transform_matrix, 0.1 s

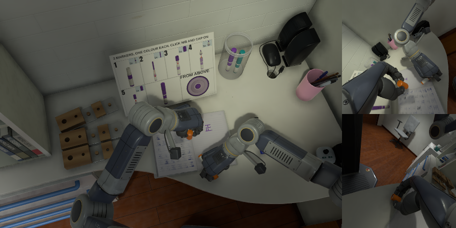R 381 32 29, -7 -3 -100, -53 85 1, 13, tips 15 32 124, 24 60 125, 6 61 125, -10 42 56, -22 42 51. L 463 130 196, -1 -5 -100, -50 86 -4, 11, tips 14 -34 124, 24 -59 126, 6 -59 125, -10 -43 56, -22 -41 51. Base. Camera 127 176 1132, 39 1 -92, 6 -100 1
right matrix: -0.847 -0.527 -0.069 0.381 -0.526 0.850 -0.032 0.032 0.075 0.010 -0.997 0.029; gripper: 0.013; thumb: 0.015 0.032 0.124; index: 0.024 0.060 0.125; middle: 0.006 0.061 0.125; ring: -0.010 0.042 0.056; little: -0.022 0.042 0.051
left matrix: -0.864 -0.504 -0.007 0.463 -0.503 0.863 -0.053 0.130 0.032 -0.042 -0.999 0.196; gripper: 0.011; thumb: 0.014 -0.034 0.124; index: 0.024 -0.059 0.126; middle: 0.006 -0.059 0.125; ring: -0.010 -0.043 0.056; little: -0.022 -0.041 0.051
base: 0.000 0.000 0.000

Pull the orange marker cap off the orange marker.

right matrix: -0.902 -0.412 -0.128 0.378 -0.408 0.911 -0.052 0.037 0.138 0.006 -0.990 0.033; gripper: 0.000; thumb: 0.016 0.045 0.121; index: 0.023 0.054 0.124; middle: 0.006 0.056 0.123; ring: -0.011 0.043 0.056; little: -0.021 0.042 0.051
left matrix: -0.864 -0.504 -0.007 0.463 -0.503 0.863 -0.052 0.130 0.032 -0.042 -0.999 0.196; gripper: 0.000; thumb: 0.016 -0.045 0.121; index: 0.022 -0.049 0.122; middle: 0.006 -0.056 0.124; ring: -0.011 -0.043 0.056
